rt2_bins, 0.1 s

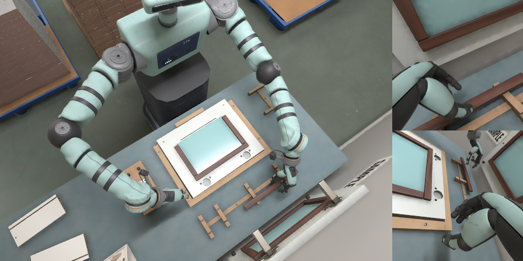R 568 -301 110, -7 5 -100, 58 81 0, 31, tips 13 18 104, 20 61 106, 5 61 106. L 751 43 71, -1 -48 -88, -100 1 1, 19, tips 12 -17 105, 13 -61 105, 5 -36 62. Base. Camera 681 -288 1027, -29 19 -94, 55 83 0

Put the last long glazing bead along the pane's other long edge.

0 128 128 128 128 128 128 157 128 128 128 128 128 128 128 128 128 129 128 126 128 128 128 194 128 128 128 128 128 128 128 128 128 128 128 128
